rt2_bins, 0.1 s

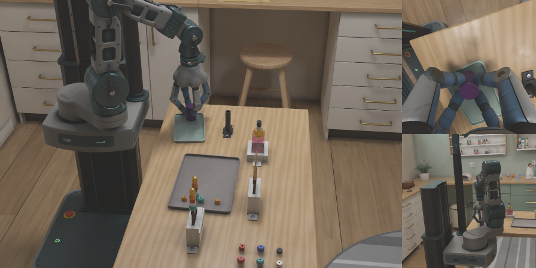R 28 366 849, 0 0 -100, 88 47 0, 28, tips 0 -23 157, 23 0 157, 0 24 157, -24 0 157. Base. Camera 1625 595 1791, -83 -10 -54, -11 99 -2

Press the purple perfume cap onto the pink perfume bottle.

0 130 130 137 128 128 128 234 128 128 128 128 128 128 128 128 128 128 128 128 128 128 128
